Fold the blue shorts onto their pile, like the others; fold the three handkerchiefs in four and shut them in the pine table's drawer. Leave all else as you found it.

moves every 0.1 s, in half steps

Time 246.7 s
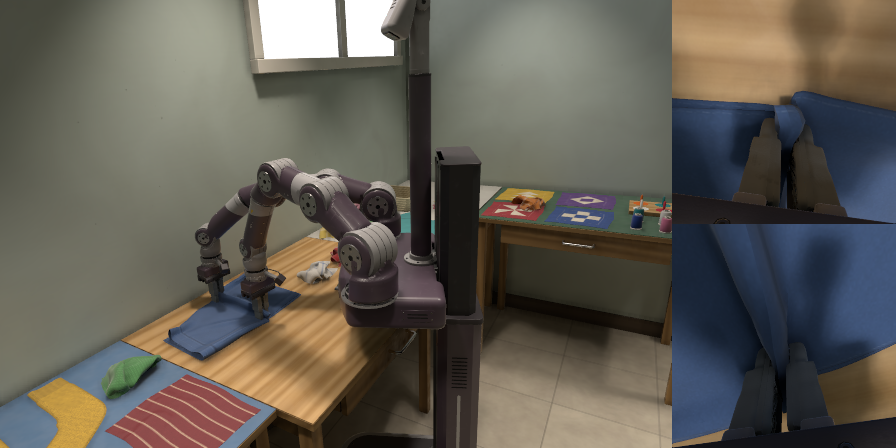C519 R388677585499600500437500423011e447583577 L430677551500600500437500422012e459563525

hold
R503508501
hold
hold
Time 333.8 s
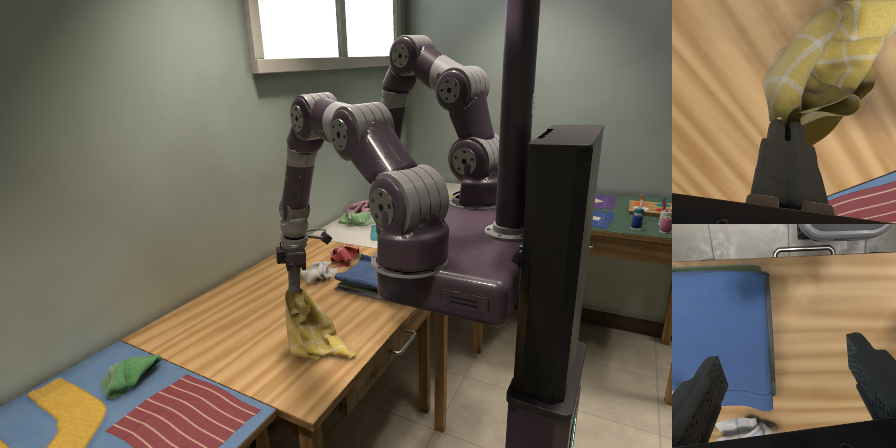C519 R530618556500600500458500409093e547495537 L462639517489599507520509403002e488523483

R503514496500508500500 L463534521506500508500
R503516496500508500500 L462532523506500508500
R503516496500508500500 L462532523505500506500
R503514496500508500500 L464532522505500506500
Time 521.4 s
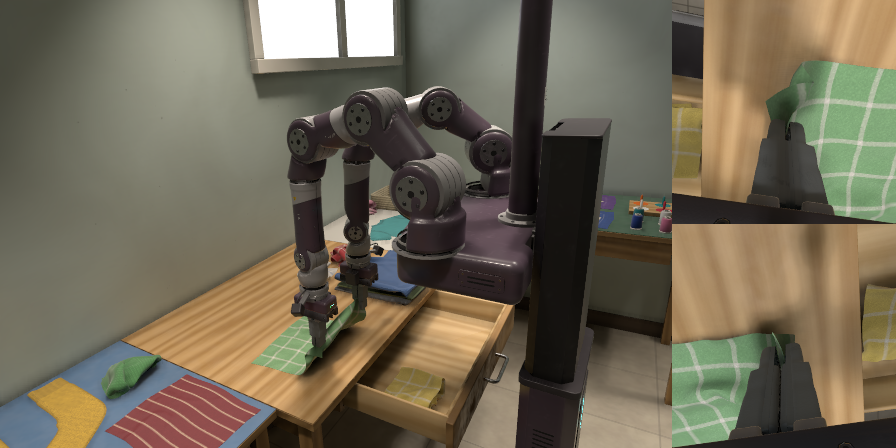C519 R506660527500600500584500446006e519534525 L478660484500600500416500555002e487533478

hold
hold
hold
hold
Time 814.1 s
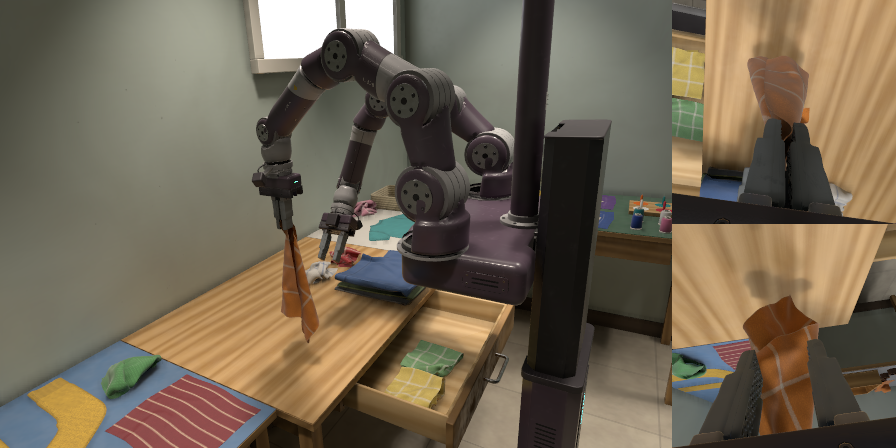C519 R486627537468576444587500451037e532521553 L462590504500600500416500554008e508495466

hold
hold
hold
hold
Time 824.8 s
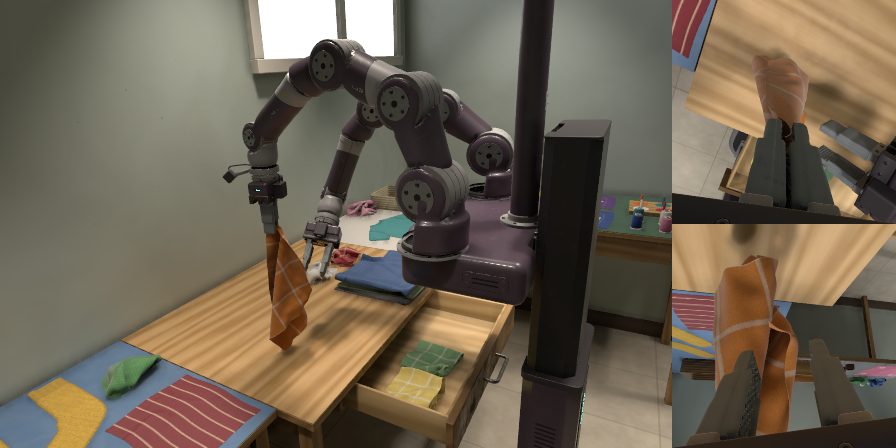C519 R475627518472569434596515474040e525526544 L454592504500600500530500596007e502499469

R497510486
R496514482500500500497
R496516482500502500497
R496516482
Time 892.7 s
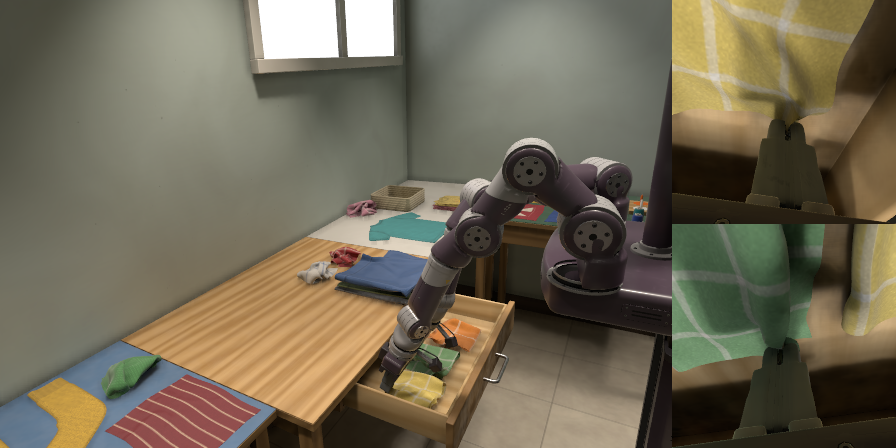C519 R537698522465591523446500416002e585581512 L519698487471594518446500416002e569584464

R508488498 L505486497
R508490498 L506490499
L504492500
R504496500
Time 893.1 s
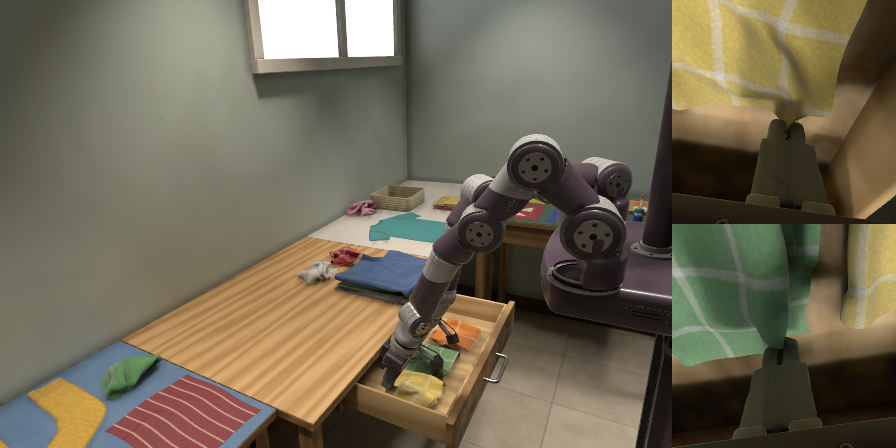C519 R537696521465591523446500416002e585579512 L520696487471594518446500416002e569582464

L502496499
hold
hold
R502494499494498501500 L504494500
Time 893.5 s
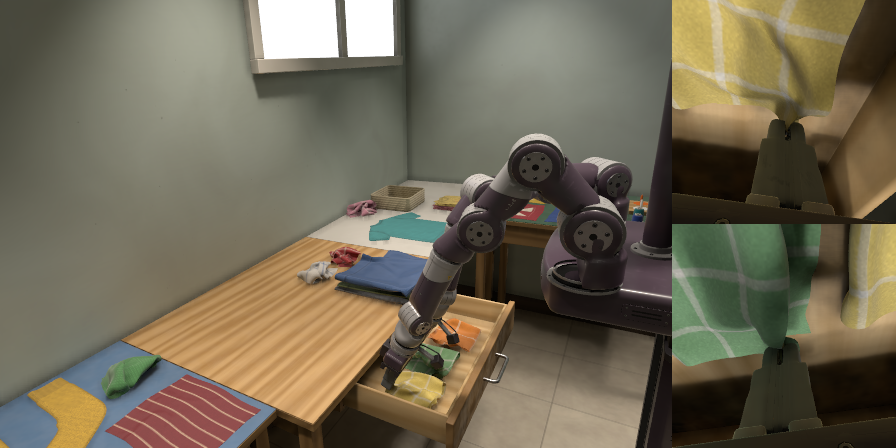C519 R538695521466591522446500416002e585579512 L520696487471594518446500416002e569582463

R505490497487496502500 L506490499499500498500
R509486496486496503500 L510484497498500496500
R513482496486496503500 L511480495498500496500
R513478496485496501500 L509476496500500496500
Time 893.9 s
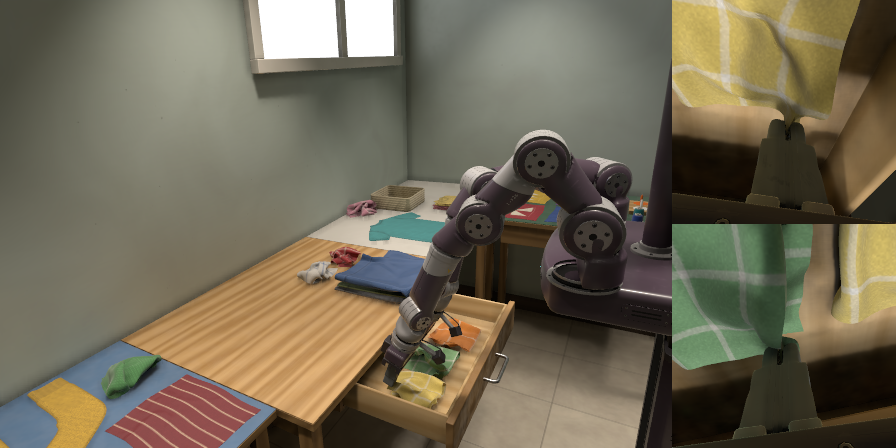C519 R539693520463592513449491415002e586575515 L521693486473595518446500416002e569578464

R515478495487496500500 L512474496500500496500
R514476497487498502500 L512472496497500495500
R515474499490498503500 L511472495497500495500
R515472499492498502500 L511470495
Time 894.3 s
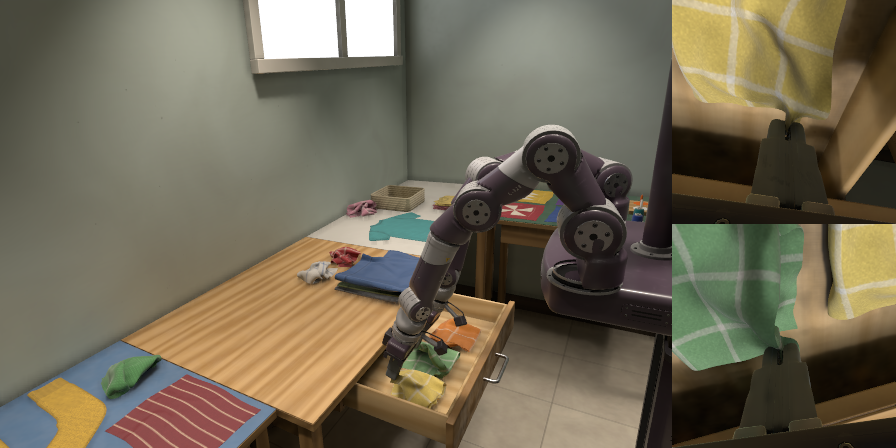C519 R542687519462592503451483415002e590570519 L523686485477596517446502416002e567571464

R514470497492500502500 L512470496500502496500
R513470498492500502500 L510468497499502494500
R512470501495500503500 L509468496497500495500
R512468501496500502500 L510466497498500496500
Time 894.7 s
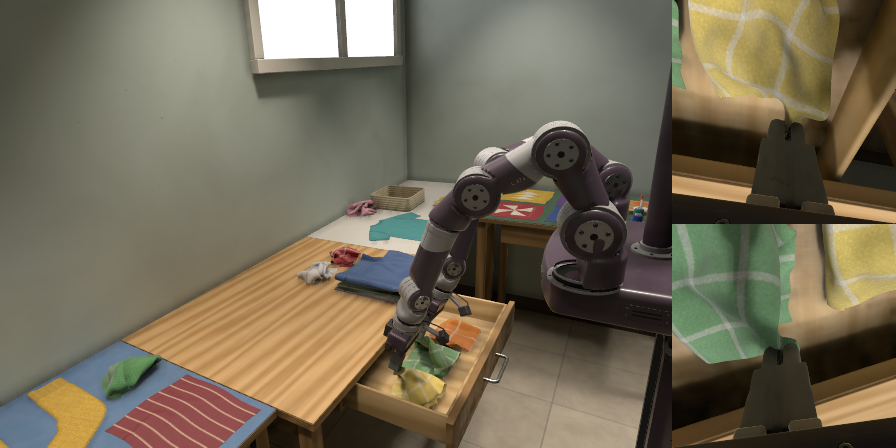C519 R544681519460592499451478416002e595564521 L525680484480597516446503416002e567563464

R513466498496500502500 L512466496498500496500
R515464499499500498500 L512464496497500495500
R514462502501500493500 L510464497497500495500
R517460503501500488500 L510462497497500495500
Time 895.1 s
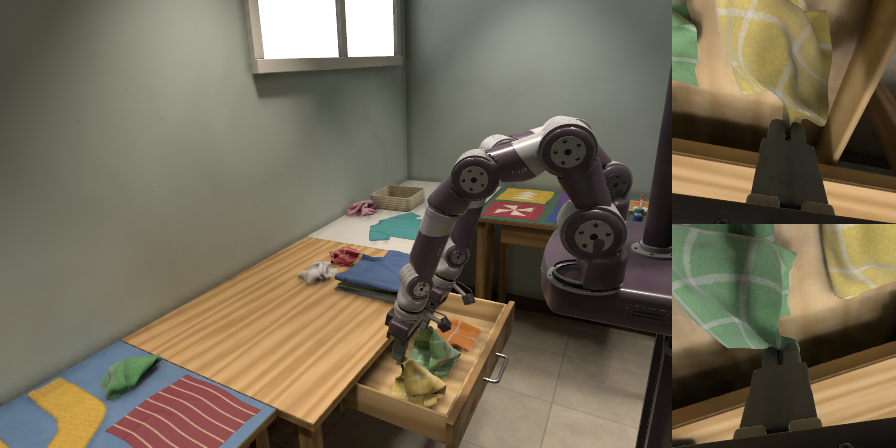C519 R547674519462592498451478416002e598557521 L527673483483597515446503416002e566554464

R517458503500500487500 L510458497497500495500
R516454501501500488500 L510456497497500495500
R516452501501500488500 L510456497
R517450503501500488500 L510454497498500496500
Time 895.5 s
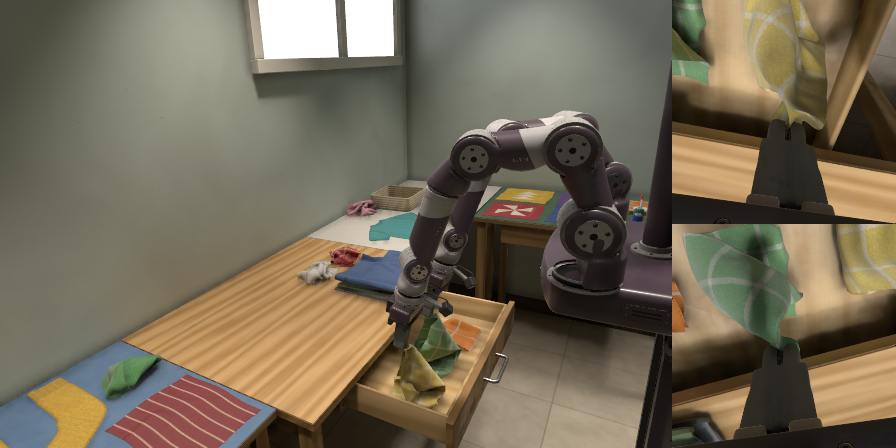C519 R550663520471596499449483416002e601548522 L528662483486598513446504416002e566545464

R515448504501500488500 L510452497496500496500
R515448504500500487500 L510452497496500496500
R515448504500500487500 L510452497497500495500
R515448504502500490500 L508450498497500495500
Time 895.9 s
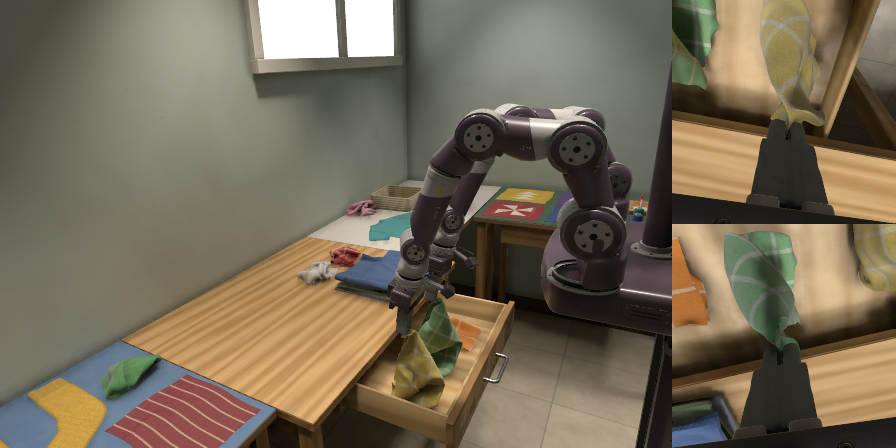C519 R553652521480598499448488416002e605539522 L530652482489599511446504416002e567535464

R515448504501500493500 L508450498
R515446504 L509450500
R515446504500500496500 L509448500
R513446503 L508446498
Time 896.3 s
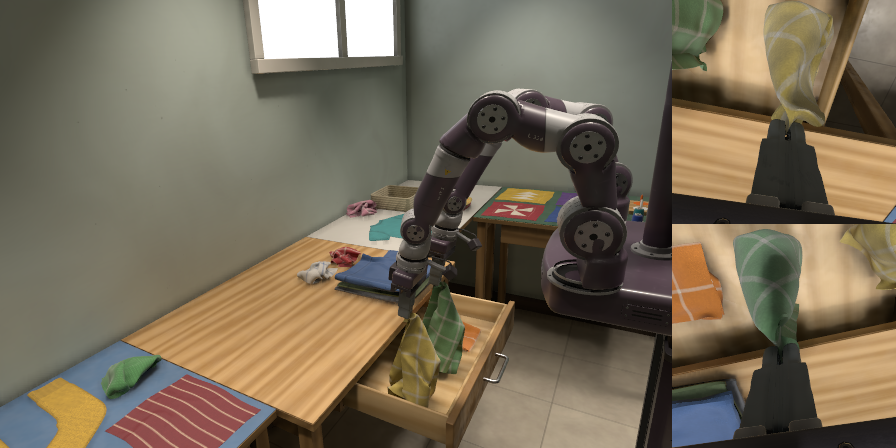C519 R556640521482598500447490416002e610530523 L532641482490599510446503416002e573527462

R511446504 L508444498
R511444504 L506444499
R511442504 L506444499
R512442505 L507442501
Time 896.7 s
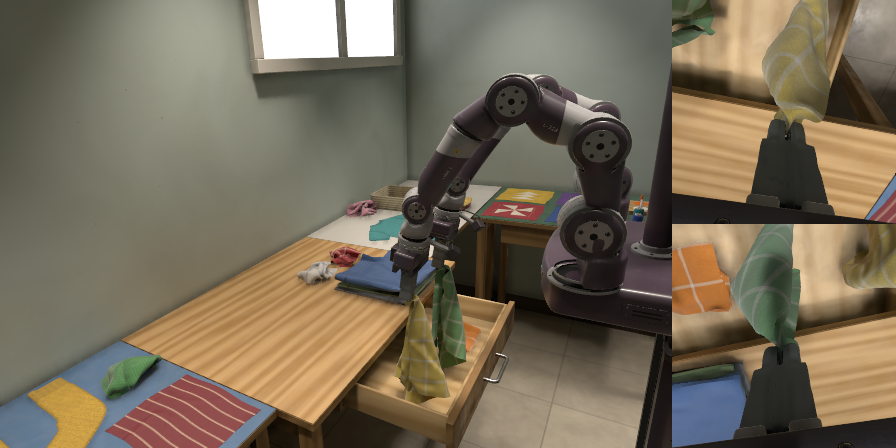C519 R558630522483598500447490416002e617523523 L532630481490599510446503416002e580519459

R512442505 L507442501
R511440504 L506440499
R511440504 L506440499
R511446504 L506444499
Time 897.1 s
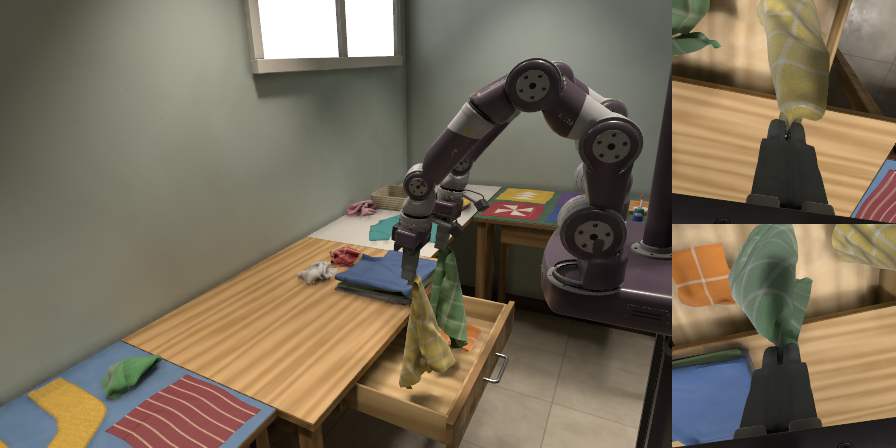C519 R560617523483598500447490416002e625516524 L534617481490599510447503416002e587513456

R510454502500500500500 L506452499
R507464501 L504464500
R505474502 L504474500
R504486503 L503486501
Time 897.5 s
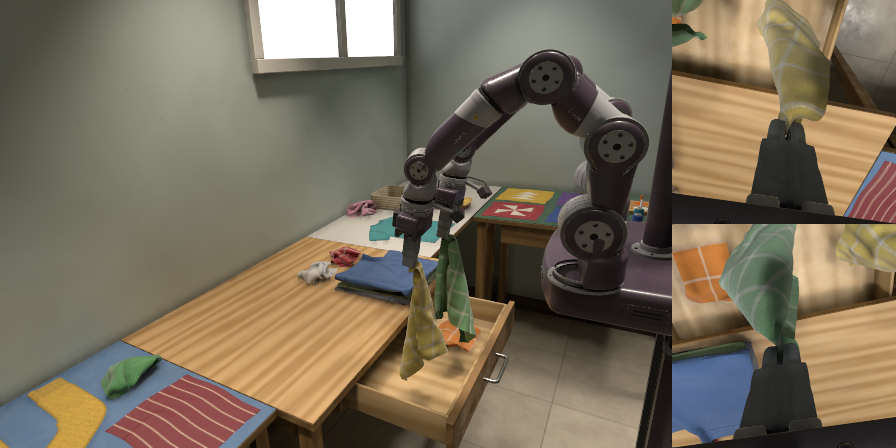C519 R562609524483598500447490416002e629512524 L534609481490599510446503416002e591510454

hold
hold
L502498499
R502498499
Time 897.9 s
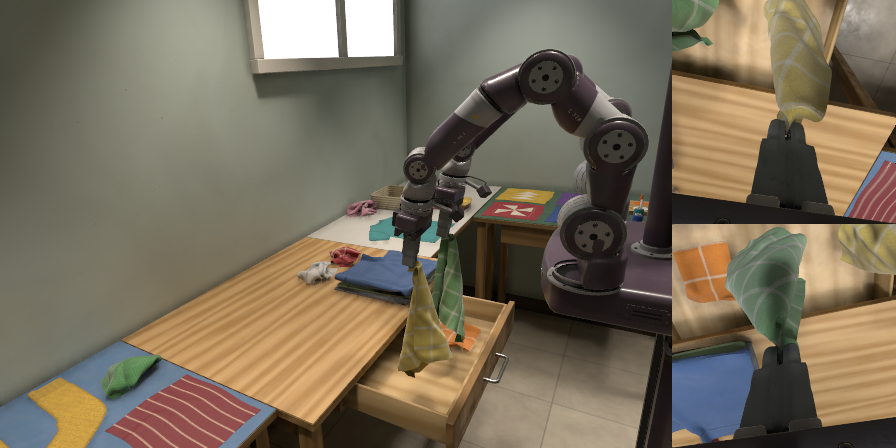C519 R562608524483598500447490416002e629512524 L534609481490599510446503416002e592510454

hold
hold
R502498499
hold
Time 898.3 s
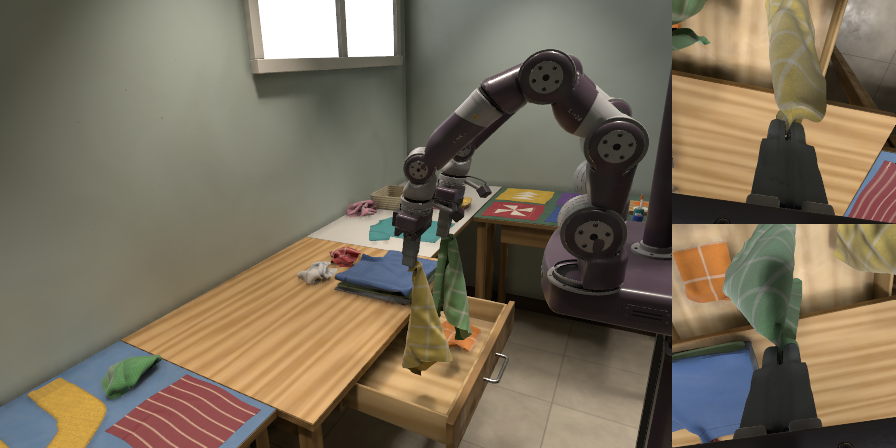C519 R562608524483598500447490416002e629512524 L534609481490599510446503416002e592510454

hold
hold
hold
hold
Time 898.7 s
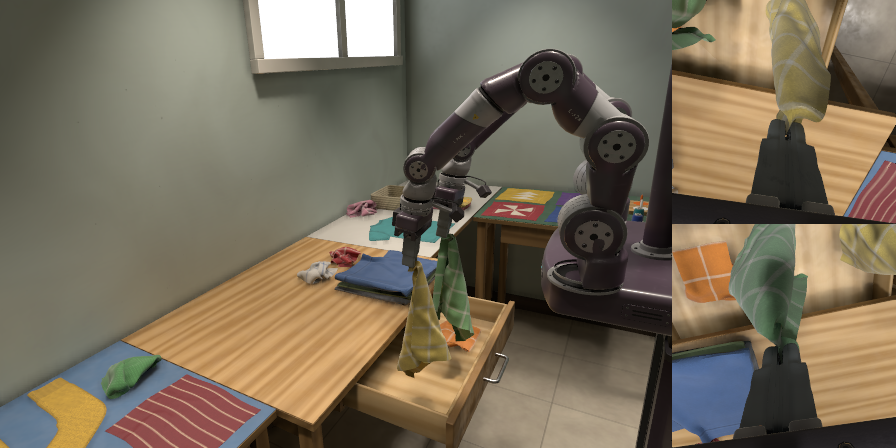C519 R562608524483598500447490416002e629512524 L534609481490599510446503416002e592510454

hold
hold
hold
hold
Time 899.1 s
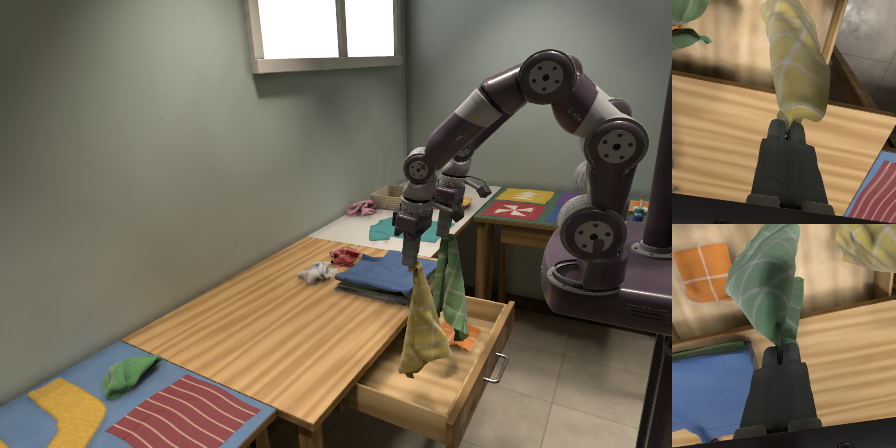C519 R562608524483598500447490416002e629512524 L534609481490599510446503416002e592510454

hold
hold
hold
hold
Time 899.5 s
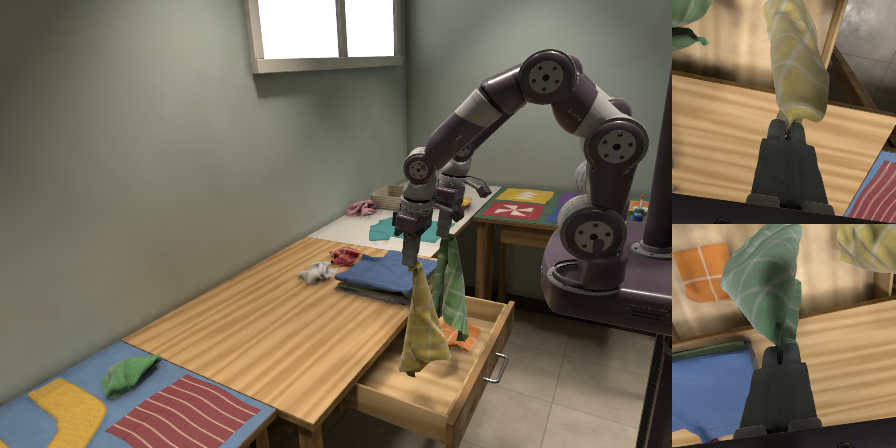C519 R562608524483598500447490416002e629512524 L534609481490599510446503416002e592510454

hold
hold
hold
hold
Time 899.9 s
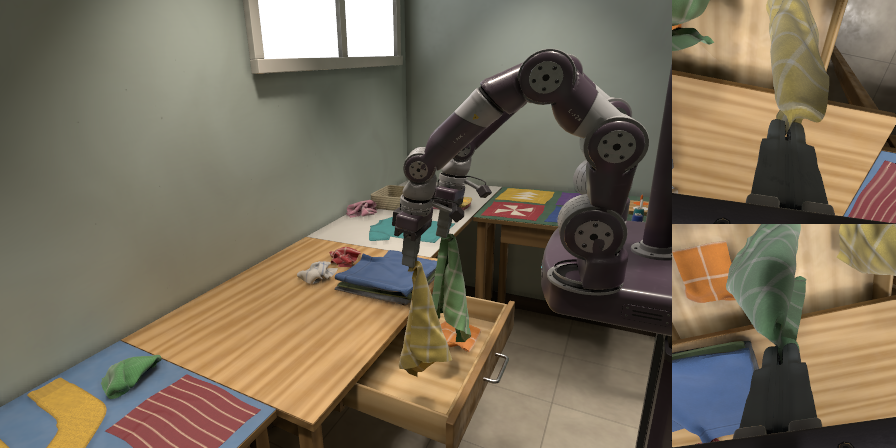C519 R562608524483598500447490416002e629512524 L534609481490599510446503416002e592510454

hold
hold
hold
hold
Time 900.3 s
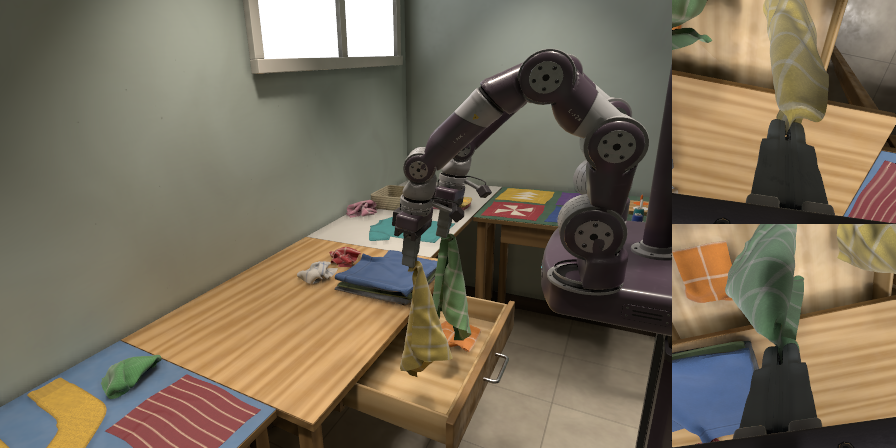C519 R562608524483598500447490416002e629512524 L534609481490599510446503416002e592510454

hold
hold
hold
hold
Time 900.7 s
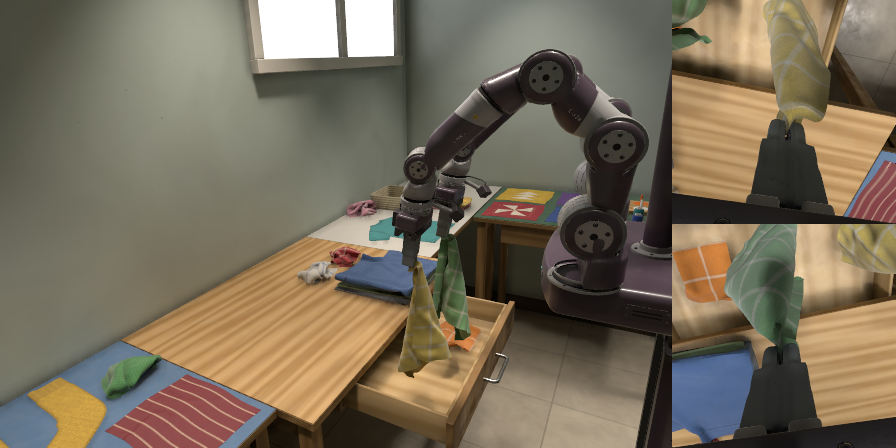C519 R562608524483598500447490416002e629512524 L534609481490599510446503416002e592510454

hold
hold
hold
hold
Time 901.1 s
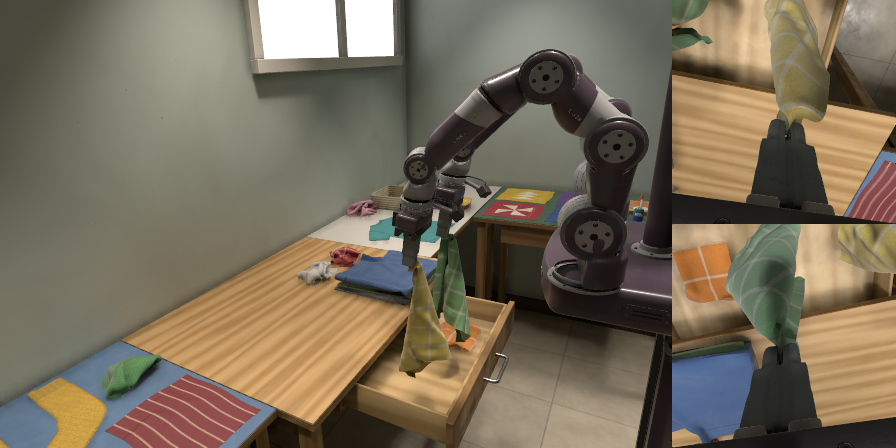C519 R562608524483598500447490416002e629512524 L534609481490599510446503416002e592510454

hold
hold
hold
hold
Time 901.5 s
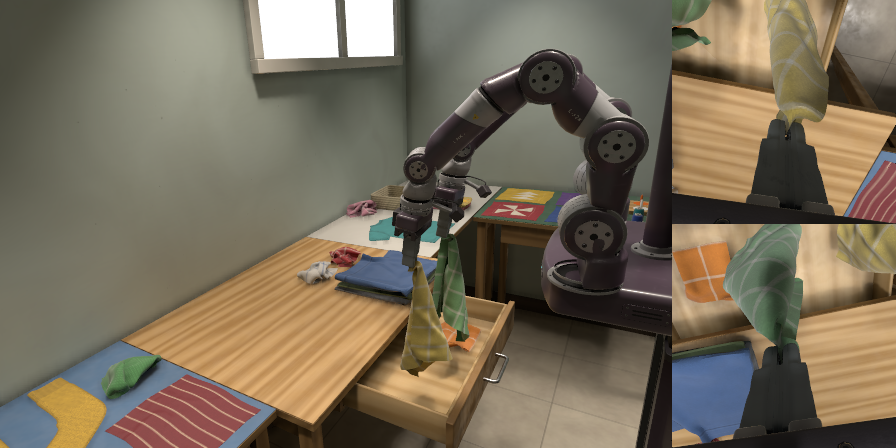C519 R562608524483598500447490416002e629512524 L534609481490599510446503416002e592510454

hold
hold
hold
hold
